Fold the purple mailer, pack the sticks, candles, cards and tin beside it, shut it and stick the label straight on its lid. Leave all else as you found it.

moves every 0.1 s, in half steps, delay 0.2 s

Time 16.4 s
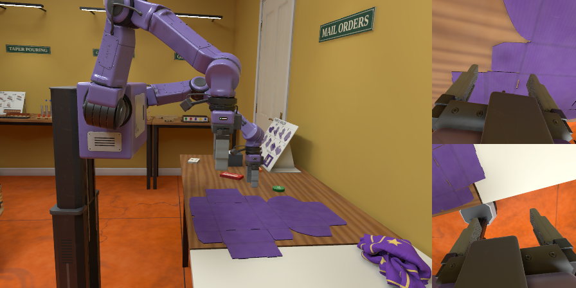C511 R506552448500600500506500400094e441457483 L544612596501600492511492401094e482513637

L498500528
hold
hold
hold
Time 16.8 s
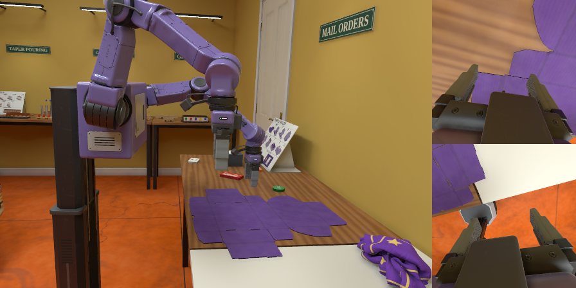C511 R506552448500600500506500400094e441457483 L544612604499600503517503401094e482513638

R524532536500500500460e536510528
R549564571503498500460e564520540
R569592602503498500460e586532545
R577596611503498500460
R576596612503498500460
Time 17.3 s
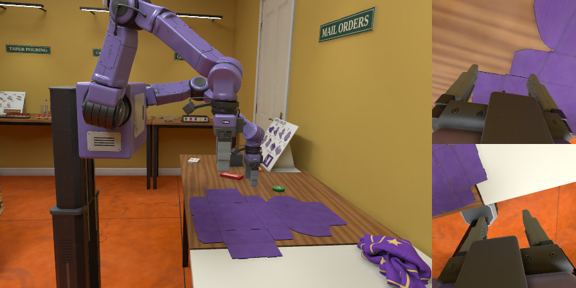C511 R509556452500600500506500400055e446458486 L543612604500600504517504401094e482513638

R573596612503498500485
R570596612504498498500 L499498499
R572594614504498498500
R573594615504496498500
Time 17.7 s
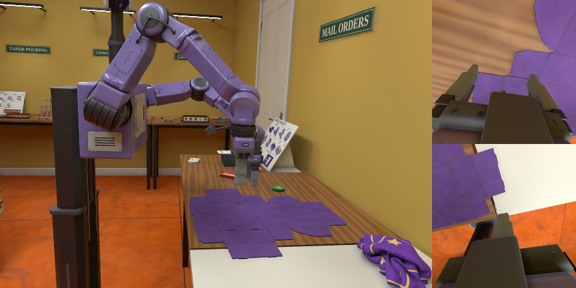C511 R522573471499600502507502400000e460466492 L544612605499600503517503401094e482513638

R573592618506496500500
R572592619507496498500
R569590619507496498500
R566590622510494498500
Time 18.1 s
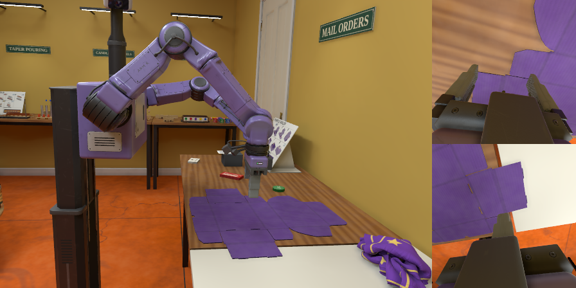C511 R534589489499600504509504400000e474477498 L544612605500600503517503401094e482513638

R565590624510494498500
R566592622510492498500
R563592617510492498500
R553580596508494500500
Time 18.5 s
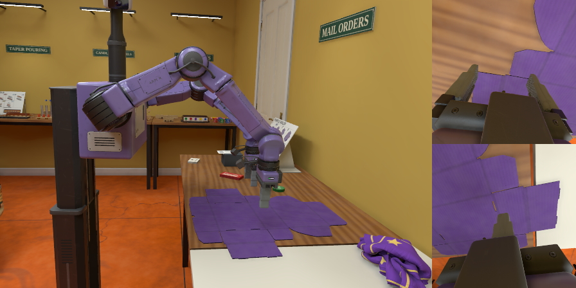C511 R546604510498600508512508401000e484493504 L544612605500600503517503401094e482513638

R538560568507496498500
R522532537504498498500
hold
R504502504
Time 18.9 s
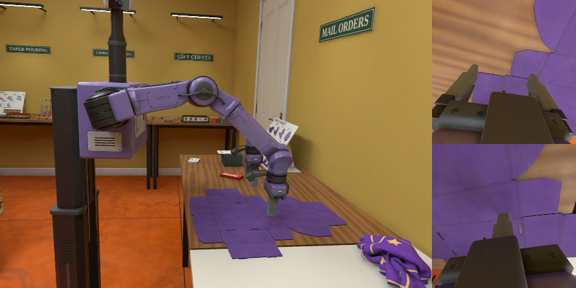C511 R555618527497599513516513402000e490513509 L544612605499600503517503401094e482513638

hold
hold
hold
hold
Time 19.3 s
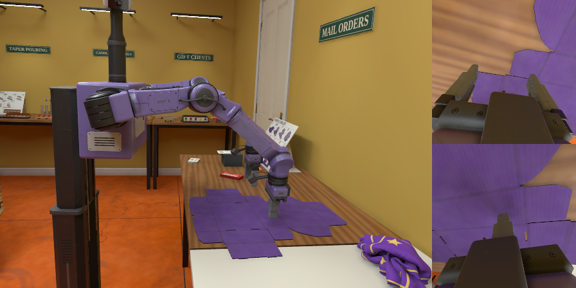C511 R556620529498599514516514402000e491516509 L544612605500600503517503401094e482513638

L500514500500500500460
L501528501500500500460
L500540503500500500460
R500502500 L503544503500500500460
R503516500 L500550500500500500460
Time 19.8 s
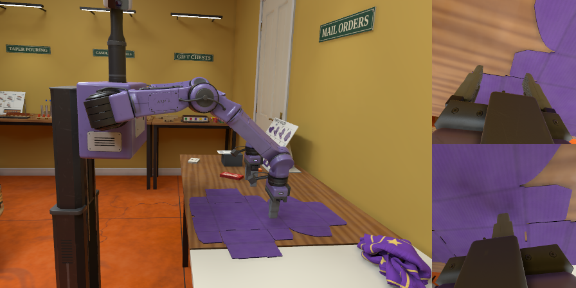C511 R556620529498599514516514402000e491516509 L544614605499600503517503401061e482514638

R503532503 L501554496500500500476
R504540501 L500550494
R503538500 L503540491
R503526500 L501524490
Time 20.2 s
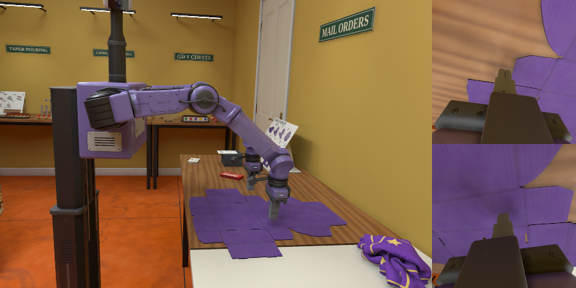C511 R556622529498599514516514402000e491518509 L544622605499600503517504401000e484519636

R500514500 L502512489e503516494
R500512500 L502506486
L504504484
L504498484496500499500
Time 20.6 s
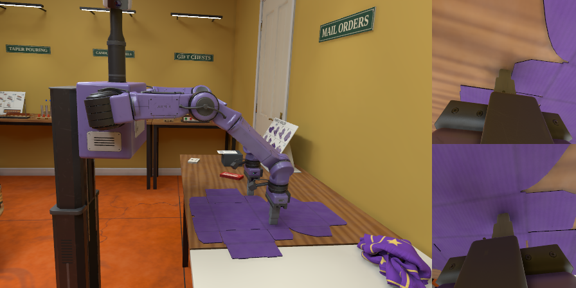C511 R557626529498599514516514402000e492523509 L544627604500600504517504401000e485523633

L502490489490500499500
L503478491481500496500
L502468489476500497500
L505462483469500495500
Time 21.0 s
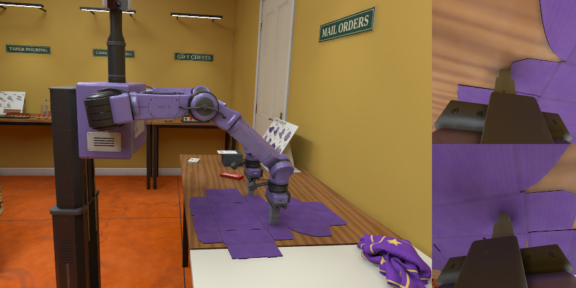C511 R557626529498599513516513402000e492523509 L544626602500600503517503401000e484523634

L506458476467500494500
L509456467467500494500
L510458457472500495500
L512464446476500497500
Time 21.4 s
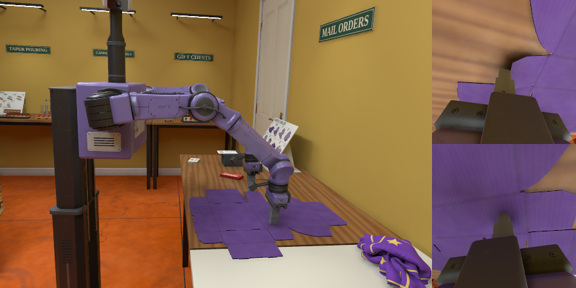C511 R557626528498599513516513402000e492523509 L544621601502599487517487402000e482521642

L513472436483500498500
L513482430490500499500e509506481
L515488432
L516500430503500500500
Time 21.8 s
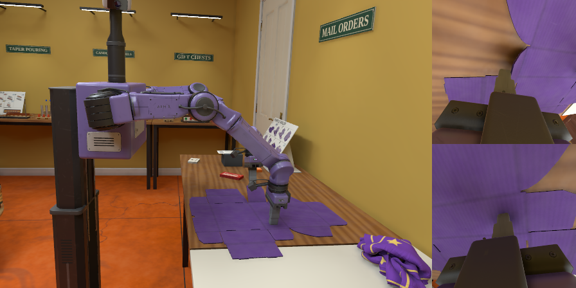C511 R557626528498599513516513402000e492523509 L545614594505596474516473405000e480520645

R499512504 L515514432510500501500
L515528434516500504500
L512538440520500505500
L511546453523500505500
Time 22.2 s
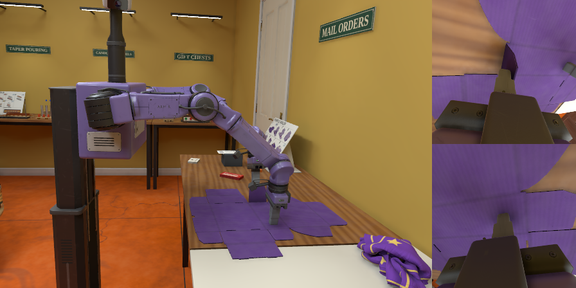C511 R557626528498599513516513402000e492523509 L547613582505596474516474405000e483521637

R499506499 L509550464523500505500
R505486472496500499500 L506548476520500502500
R511464436490500499500 L504542484516500501500
R519460392483500498500 L502528489510500501500
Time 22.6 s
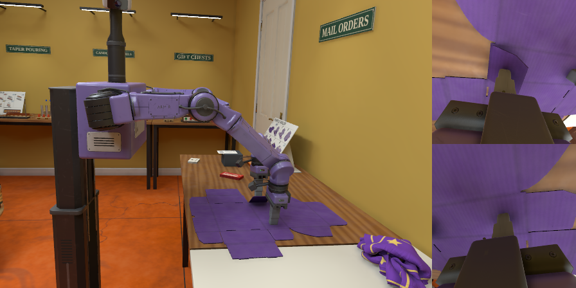C511 R557626528498599513516513402000e492523509 L549620573502599486516486402000e487525622

R521470369481500496500
R523488355480500498500
R526500360480500498500
R521516399486500498500
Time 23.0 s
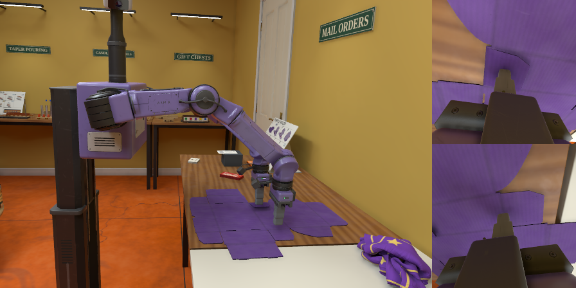C511 R559621514499600506516506402000e492517505 L550625571501600493517493402000e487530614

R511532444
R502540486 L500506500
R502536504
R499524510
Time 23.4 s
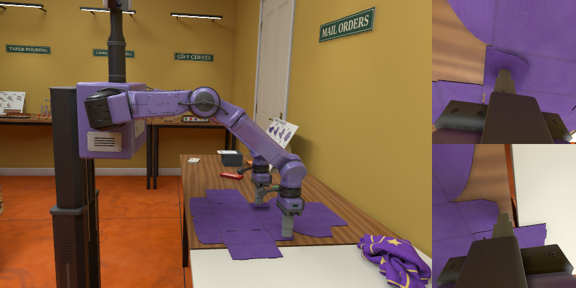C511 R562623495501600497516497401000e493520499 L550625571501600494517494402000e487530614

R500514511
R499506513
R498504517
R498498517504500501500
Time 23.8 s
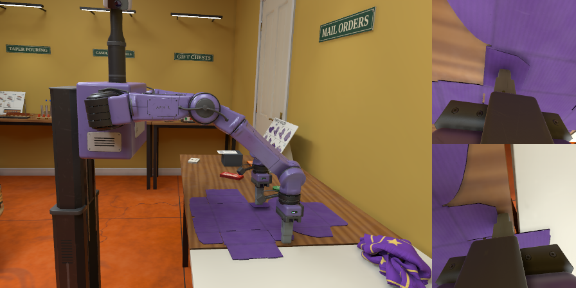C511 R562627496501600497516496401000e493524499 L550625571501600494517493402000e487530614

R499490518509500503500 L500506500
R499478518519500504500
R501468520526500505500
R498462523533500506500
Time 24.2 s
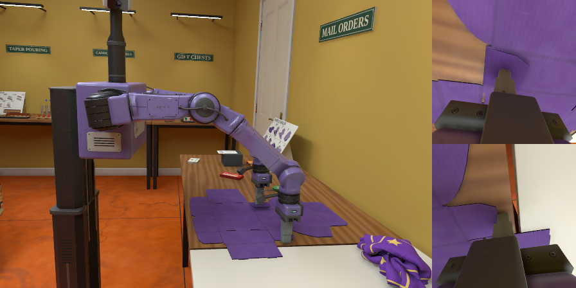C511 R562627496501600497516497401000e493523499 L550625571501600494517494402000e487530614

R497458527536500506500
R494458536534500507500
R493460546530500506500 L500506494
R491468554524500506500
